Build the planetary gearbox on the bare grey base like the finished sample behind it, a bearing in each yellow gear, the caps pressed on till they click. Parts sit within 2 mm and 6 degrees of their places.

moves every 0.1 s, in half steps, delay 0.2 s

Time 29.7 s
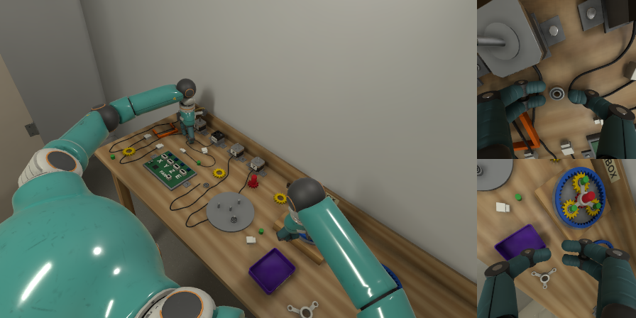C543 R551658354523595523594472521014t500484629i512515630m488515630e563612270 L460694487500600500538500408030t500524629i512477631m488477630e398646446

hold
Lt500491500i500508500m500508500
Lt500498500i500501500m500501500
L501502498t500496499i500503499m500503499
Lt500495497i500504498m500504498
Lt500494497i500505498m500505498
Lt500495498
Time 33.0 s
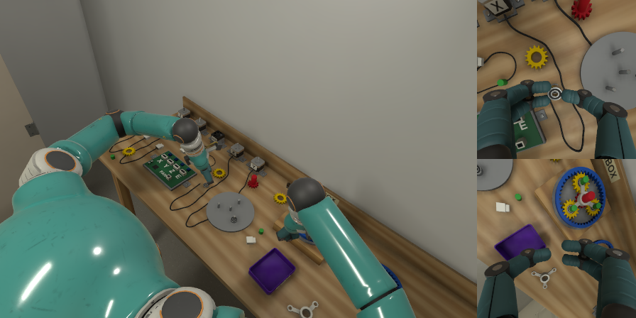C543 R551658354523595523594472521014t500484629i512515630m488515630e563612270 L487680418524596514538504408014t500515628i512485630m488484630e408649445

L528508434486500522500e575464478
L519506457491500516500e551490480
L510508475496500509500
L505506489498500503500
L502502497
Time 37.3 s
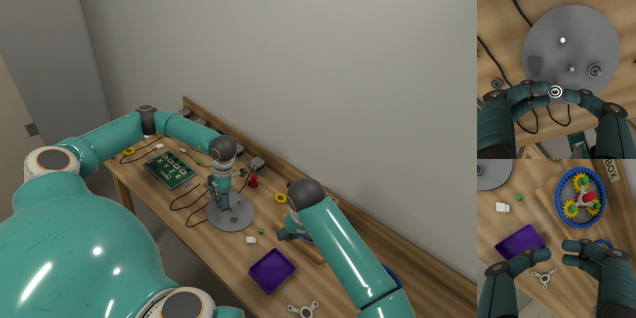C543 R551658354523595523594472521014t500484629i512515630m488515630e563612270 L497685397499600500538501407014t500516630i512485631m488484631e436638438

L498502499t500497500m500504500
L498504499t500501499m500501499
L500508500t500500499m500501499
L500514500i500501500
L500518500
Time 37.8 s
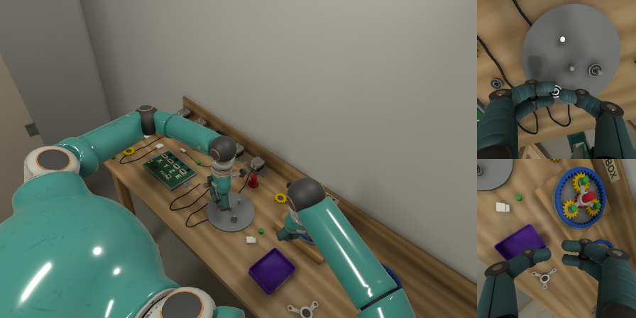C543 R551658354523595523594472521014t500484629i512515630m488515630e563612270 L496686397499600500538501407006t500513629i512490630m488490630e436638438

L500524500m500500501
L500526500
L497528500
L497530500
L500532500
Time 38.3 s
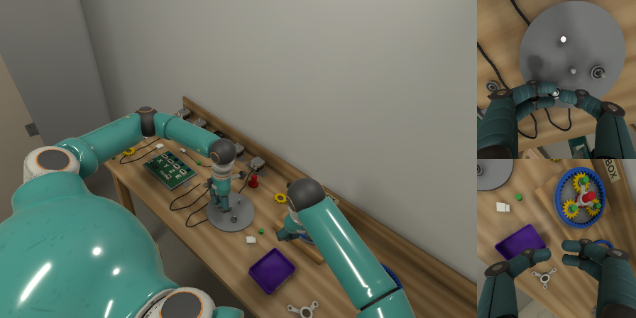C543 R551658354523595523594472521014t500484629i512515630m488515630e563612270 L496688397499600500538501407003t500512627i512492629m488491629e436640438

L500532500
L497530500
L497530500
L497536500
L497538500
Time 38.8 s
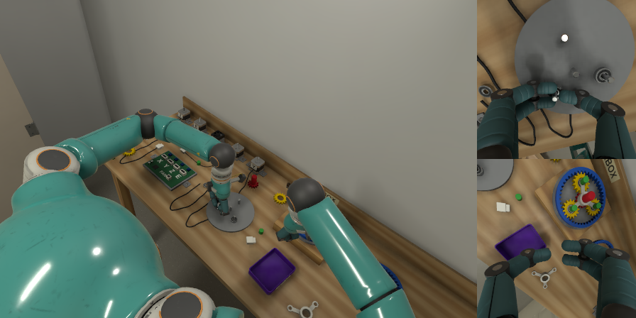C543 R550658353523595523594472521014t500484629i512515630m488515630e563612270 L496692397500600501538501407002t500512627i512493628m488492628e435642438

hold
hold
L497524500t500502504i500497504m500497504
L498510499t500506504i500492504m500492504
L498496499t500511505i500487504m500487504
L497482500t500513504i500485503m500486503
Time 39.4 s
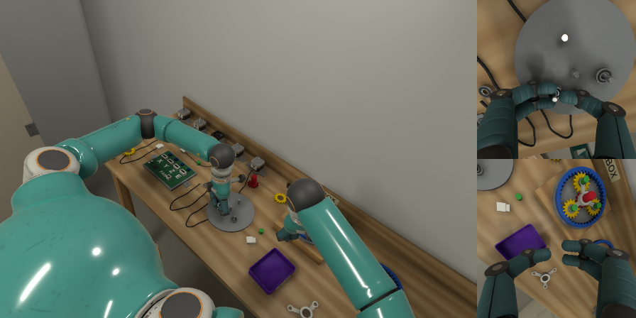C543 R551659353523595523594472521014t500484629i512515630m488515630e563612270 L496692397500600501538501407003t500512626i512492627m488492627e435642438

L499472502t500510502i500487502m500489502
L499464502500502497500i500494500m500495500
L492462514503502490500t500501499i500498500
L482464532508504481500
L469478554512506477500
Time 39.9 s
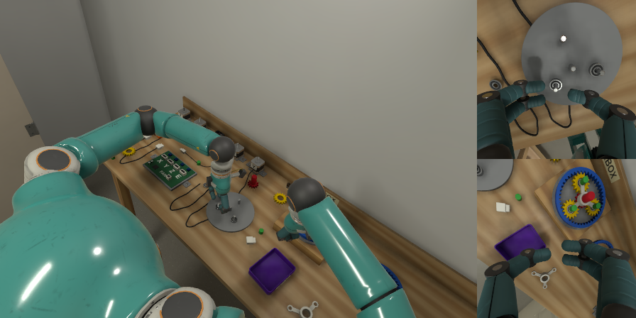C543 R551658354523595523594472521014t500484629i512515630m488515630e563612270 L496685398501600501537500407031t500525630i512476631m488477631e435639439

L460494572511506481500
L460506580504506498500
L464514578497506515500
L475526559492506521500
L485532538492504519500
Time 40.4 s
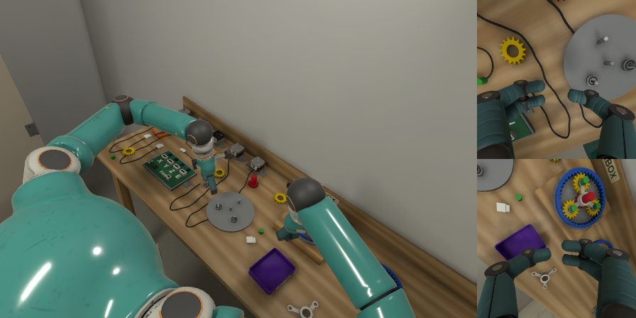C543 R551658354523595523594472521014t500484629i512515630m488515630e563612270 L487682415512599507532502405031t500524629i512477631m488477630e417635446

L492528519493502513500
L496518505495502506500
L500508500498500503500
hold
hold
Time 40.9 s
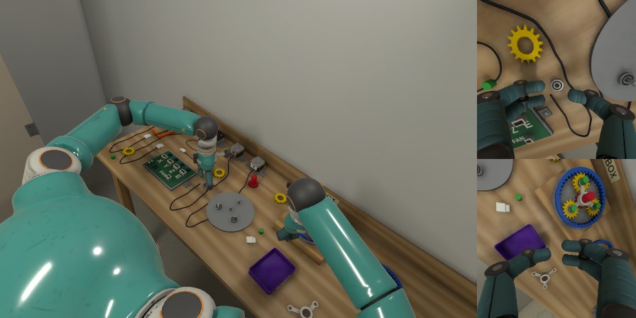C543 R551658354523595523594472521014t500484629i512515630m488515630e563612270 L484688422500600500529500404031t500524629i512477631m488477630e413637446

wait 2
L500506500
L500514500
L501520498
L503522500
L500522500
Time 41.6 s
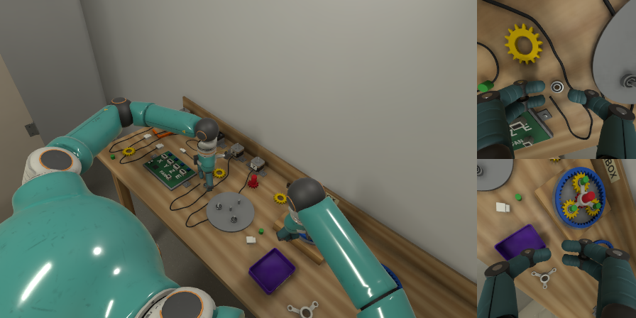C543 R551658354523595523594472521014t500484629i512515630m488515630e563612270 L484690422500600500530500404031t500524629i512477631m488477630e414638446

L499518502
L500512500
L500508500
hold
hold
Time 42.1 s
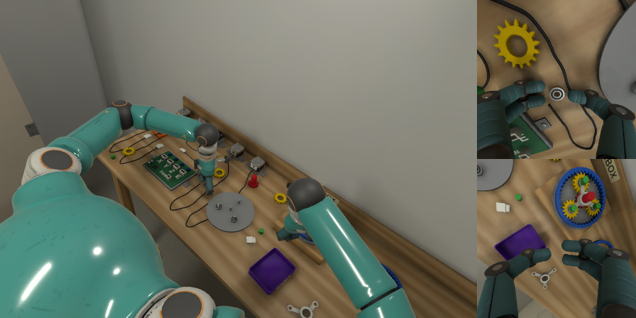C543 R551658354523595523594472521014t500484629i512515630m488515630e563612270 L484694422500600500530500404030t500524629i512477630m488477630e414640446

L500504500t500491500i500508500m500508500
L501502498t500498500i500501500m500501500
Lt500496498i500502499m500502499
Lt500495497i500503498m500503498
Lt500494497i500505498m500505498
Lt500495499m500504499
Lt500497500i500503500m500503500
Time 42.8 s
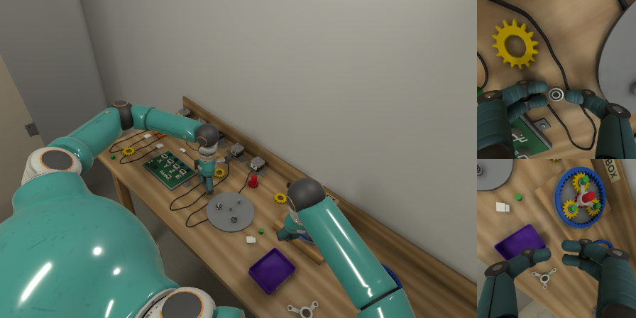C543 R551658354523595523594472521014t500484629i512515630m488515630e563612270 L484695422499600500530500404021t500519628i512480629m488480629e414641446

Lt500499501i500501501
Lt500500501m500502500
Lt500499500i500501500
Lt500498499i500502499m500503499
L500498500
L500492500t500497499i500503499m500504499
L500484500t500496499
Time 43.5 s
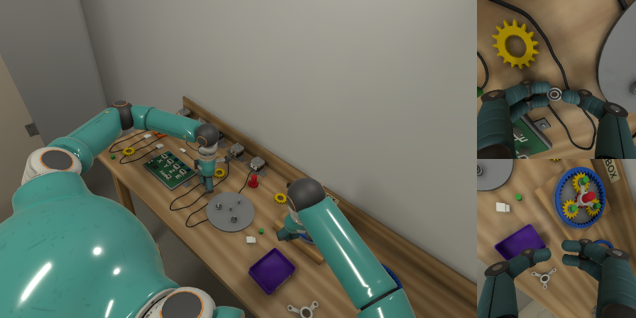C543 R551658354523595523594472521014t500484629i512515630m488515630e563612270 L484695422500600500530500404014t500515627i512484629m488483629e414641446

L501478498502500497500i500504499m500505499
L514470488507502487500t500495498
L529464477512502477500
L550470462515500469500i500505498m500506497
L565482451513500468500t500494497
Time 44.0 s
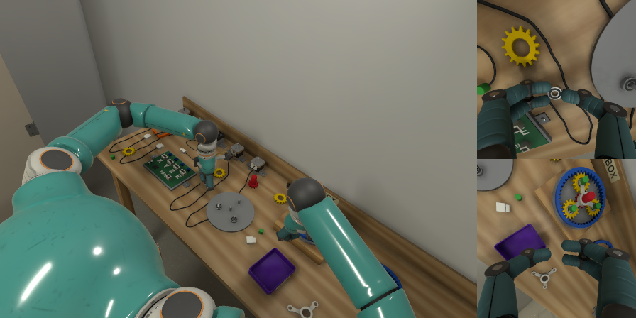C543 R551658354523595523594472521014t500484629i512515630m488515630e563612270 L485690421504600502529501404014t500515628i512485630m488483630e414638446

L577490444501500491500
L580492447489500519500
L569494456485500528500
L551494467488500523500
L531496478493500517500
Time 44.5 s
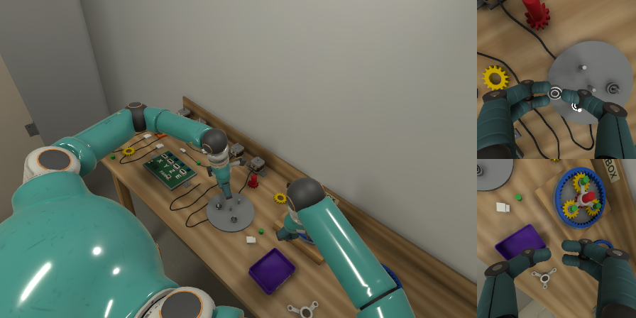C543 R551658354523595523594472521014t500484629i512515630m488515630e563612270 L503685408515599507529502404014t500515628i512485630m488484630e431638441

L517498487497500510500
L509500494499500504500
hold
L501500498
hold
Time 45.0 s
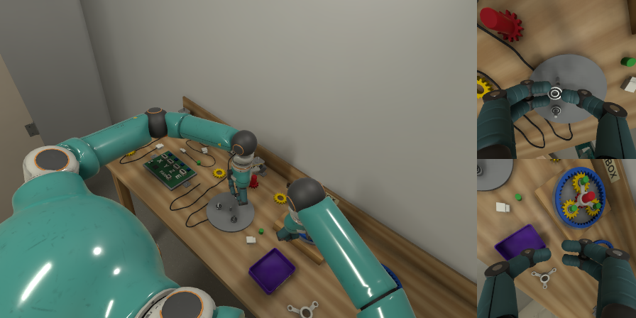C543 R551658354523595523594472521014t500484629i512515630m488515630e563612270 L511684403500600500529500404014t500515628i512485630m488484630e444637433

hold
hold
hold
L499500502499500502500
hold
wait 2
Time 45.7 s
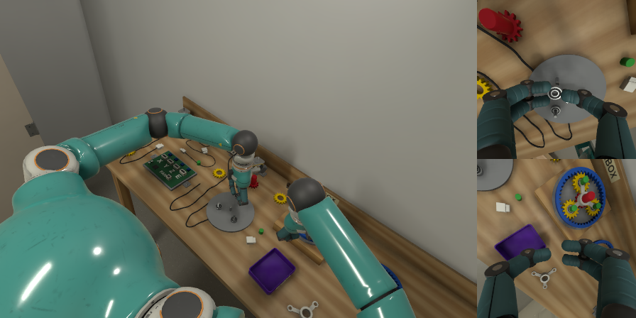C543 R551658354523595523594472521014t500484629i512515630m488515630e563612270 L511684403500600500529500404014t500515628i512485630m488484630e445637433

L504502498
L507504500497500500500
L507506500
L506506499497500500500
L503506500
L502506501
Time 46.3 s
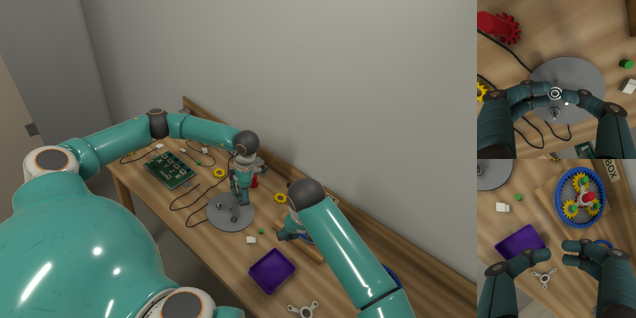C543 R551658354523595523594472521014t500484629i512515630m488515630e563612270 L513684402499600498529499404014t500515628i512485630m488484630e445637433

L502506501
L500506500
L500506500
L500504500
L500502500
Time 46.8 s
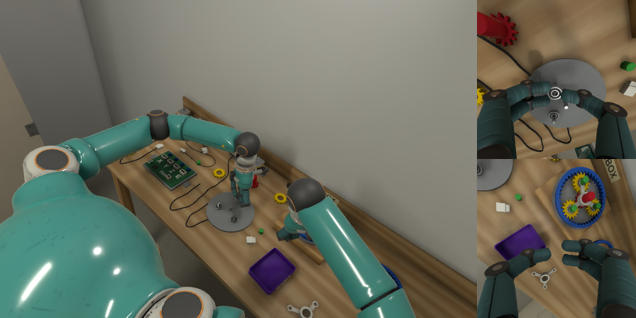C543 R551658354523595523594472521014t500484629i512515630m488515630e563612270 L513686402499600498529498404014t500515628i512485630m488484630e446638433

hold
L500502500
hold
Lt500495498i500503499m500505498
Lt500498499i500501499m500502499
L500500500t500501500i500499500m500499500
Lt500502500i500498500m500498500
Lt500503500i500497500m500497500
L500498500t500502500i500498500m500499500
Lt500502500
L500496500t500502501
L500496500i500499501
L500494500
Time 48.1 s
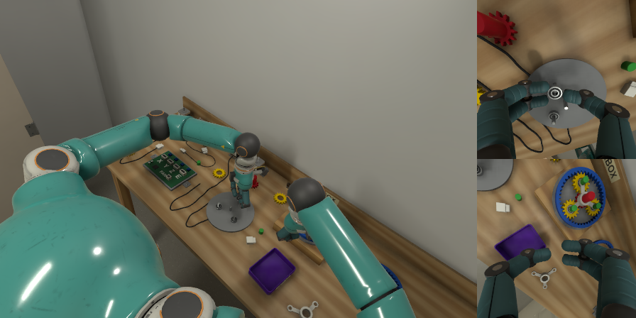C543 R551658354523595523594472521014t500484629i512515630m488515630e563612270 L513686402499600498529498404019t500518628i512482630m488482630e446638432

hold
hold
hold
L499500502503500500500t500495500i500505500m500505500
hold
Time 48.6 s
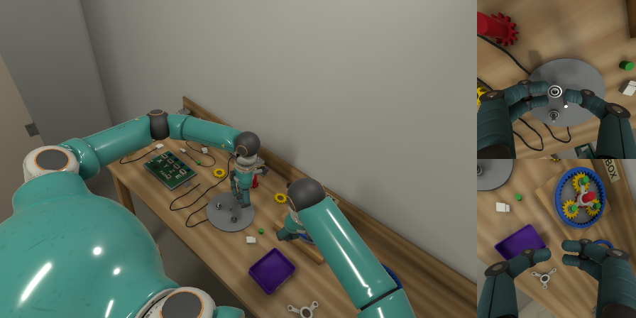C543 R551658354523595523594472521014t500484629i512515630m488515630e563612270 L513685402499600498529498404020t500519629i512481631m488482630e446638433

L500498500503500500500i500505500
Lt500497500i500505500m500505500
Lt500497500i500504500m500504500
L500502500t500497500
L500504500t500501500m500501500
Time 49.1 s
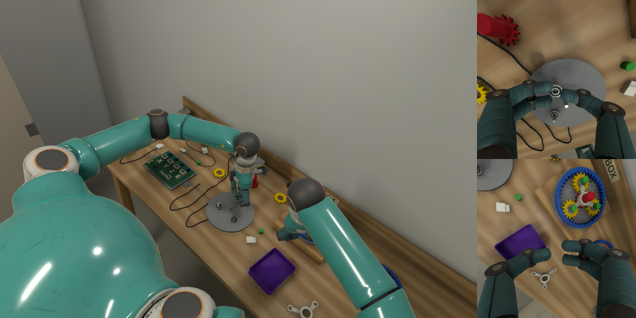C543 R551658354523595523594472521014t500484629i512515630m488515630e563612270 L513685403500600500529500404009t500514629i512488631m488488630e446637433

L500508500t500501500
L500512500t500501500
L498518499
L498524499t500500501
L499530502
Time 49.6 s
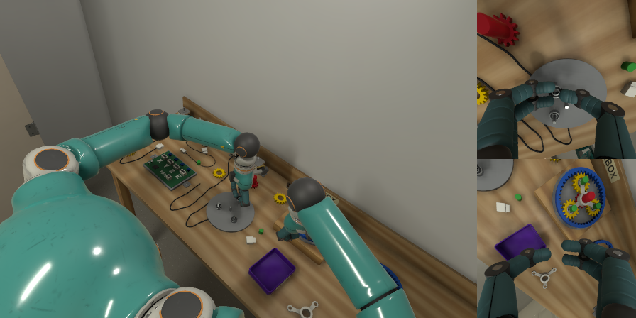C543 R551658354523595523594472521014t500484629i512515630m488515630e563612270 L513686403500600500529500404005t500512628i512490630m488490630e446637433

L499532502
L499536502
L497538500
L497538500
L497538500
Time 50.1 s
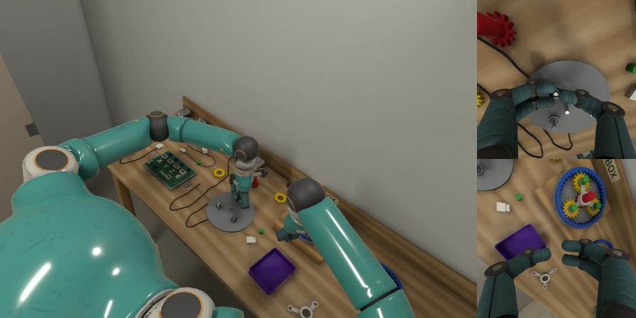C543 R551658353523595523594472521014t500484629i512515630m488515630e563612270 L513689402501600500529500404004t500512627i512491629m488490629e445639432

L497538500
L497536500
L497536500
L497536500
hold
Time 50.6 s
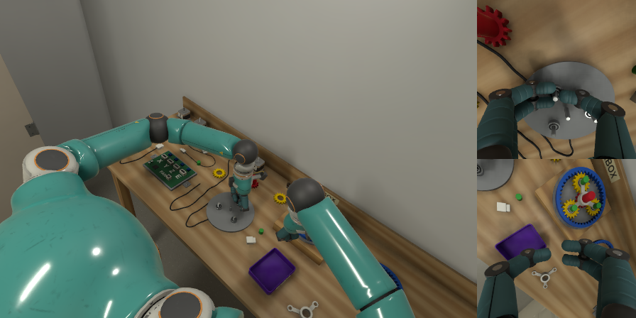C543 R550658353523595523594472521014t500484629i512515630m488515630e563612270 L513692402501600500529500404004t500512627i512491628m488490628e445641432

L497536500
hold
L497534500
L497522500t500504503i500496503m500496503
L497508500t500510503i500489503m500490503
L497494500t500513503i500485503m500486503
L499480502t500513503i500485503m500485503
L500468500i500489501
L502464504501500498500i500496500m500496500
